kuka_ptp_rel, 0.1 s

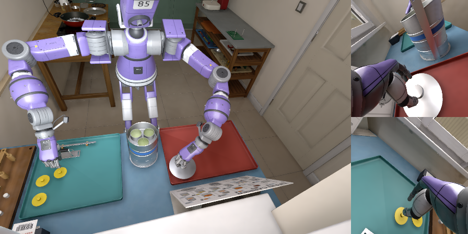R joints 122 79 -123 102 60 -30 37, 500 -394 101, 0 -3 -100, 100 10 0, 12, tips 15 28 125, 15 66 125, 6 43 75, -10 40 67. L joints 101 43 -96 71 118 -47 -61, 572 174 72, 0 0 -100, -31 95 0, 52, tips 15 -14 124, 24 -81 125, 6 -80 125, -10 -40 67. Torso joints 416. Base. Camera 990 -51 879, -65 22 -73, 22 97 10

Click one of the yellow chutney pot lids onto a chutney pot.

R: PTP_REL {A1 -1.05, A2 -0.71, A3 -0.67, A4 -2.41, A5 4.06, A6 2.51, A7 -4.29}
R: GRIP(12.0)
L: PTP_REL {A1 0.02, A2 0.04, A3 -0.02, A4 0.08, A5 -0.03, A6 0.03, A7 0.05}
L: GRIP(51.8)
